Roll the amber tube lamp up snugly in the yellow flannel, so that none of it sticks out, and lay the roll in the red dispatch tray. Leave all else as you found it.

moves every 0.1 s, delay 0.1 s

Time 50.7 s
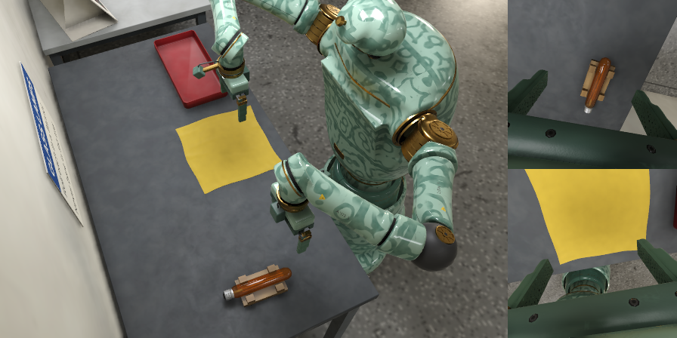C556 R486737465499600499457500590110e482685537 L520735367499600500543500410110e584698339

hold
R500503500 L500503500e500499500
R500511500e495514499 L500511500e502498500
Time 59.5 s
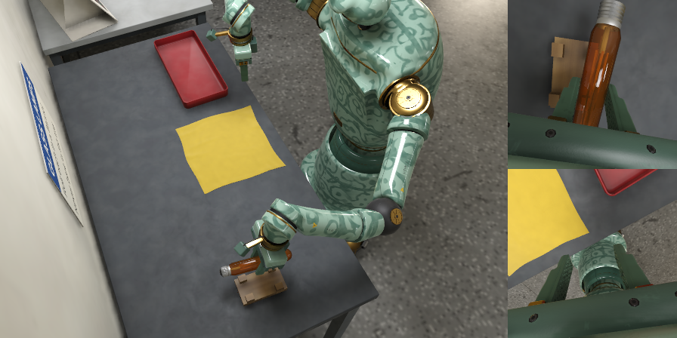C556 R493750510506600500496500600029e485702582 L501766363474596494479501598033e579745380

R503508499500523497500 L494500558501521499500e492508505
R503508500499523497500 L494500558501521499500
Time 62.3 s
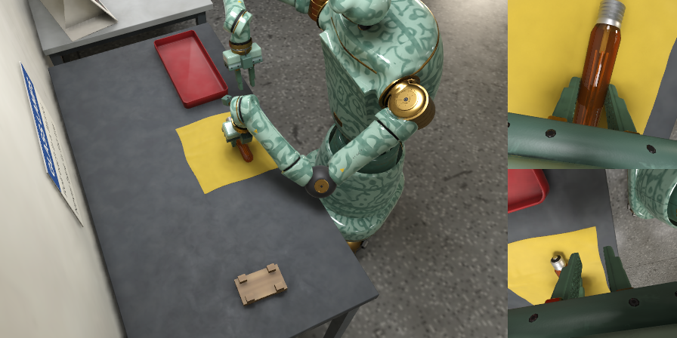C556 R495763509510597476592500539029e486720594 L489785468489597523593501538033e547767420

hold
R503504493 L501505500500500499515
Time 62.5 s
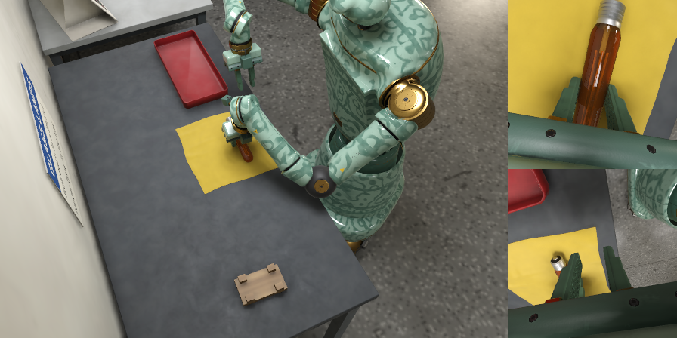C556 R495764509510597476592500539029e486720594 L489785468489597524593501538033e547767420

R505508487 L501502500
R506510484 L502486500
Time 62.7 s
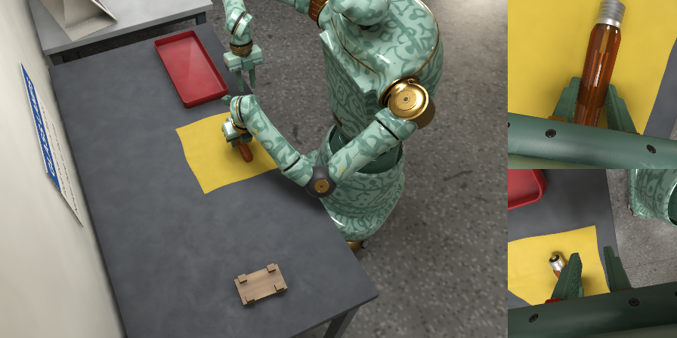C556 R496765506510597476592500539029e485721591 L489784468490597524593500538047e547767420

R506510485 L504468498
R506511487 L516463493
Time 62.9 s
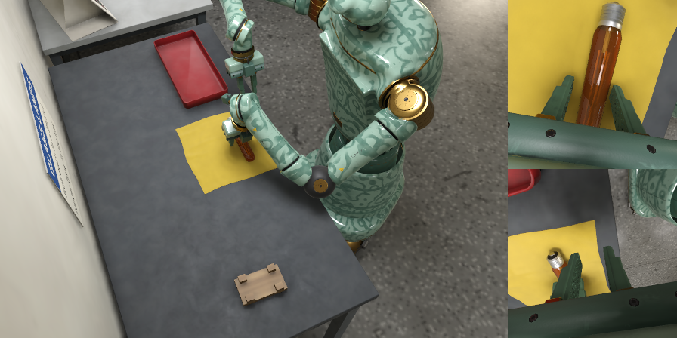C556 R497768503510597476592500539029e483722587 L489778468490597523592500538048e545761417

R506512488 L529471487500500500483
R506514489500501500500 L538485483
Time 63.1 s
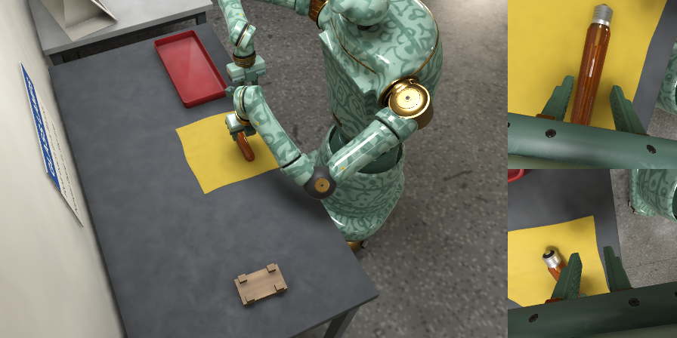C556 R498771500510597476592500539029e482723584 L495772465489597523592501538040e546756410

R505515491 L542495481
R503516493 L542502481e528505471
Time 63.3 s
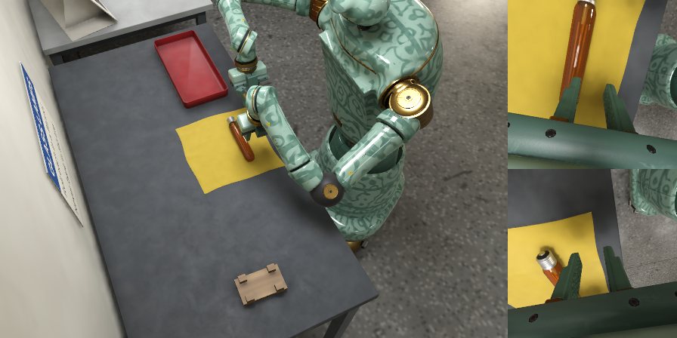C556 R499773498510597476592500538029e482724583 L502770462489597523592501538031e549755406

R502517495 L540509483
R502518498 L530523487
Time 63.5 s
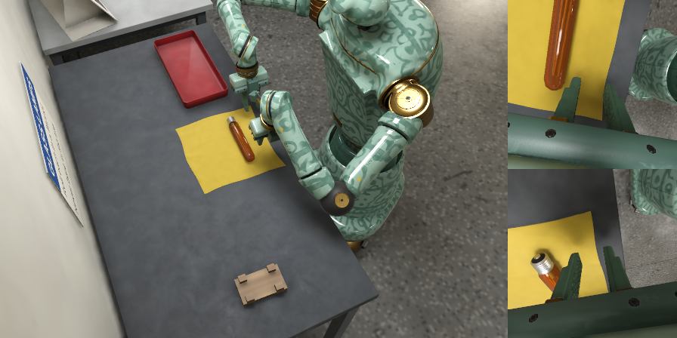C556 R500777497510597476592500538029e482726581 L511771458489597524592501538031e555756400

R501518499 L518534493
R501518500 L508532497
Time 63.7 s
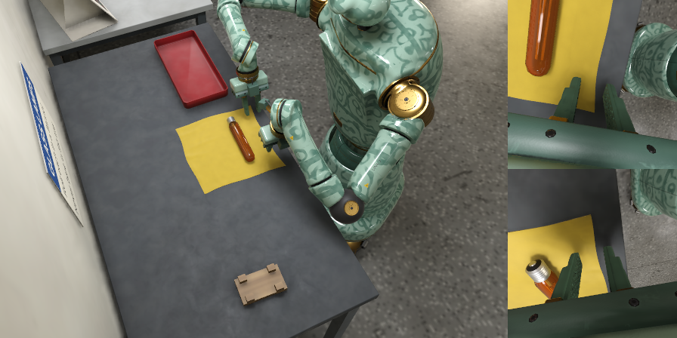C556 R500782497510597476592500538029e482730581 L517779456490597524592501538031e564763397

R501517501 L503522499
R501511501 L501511500
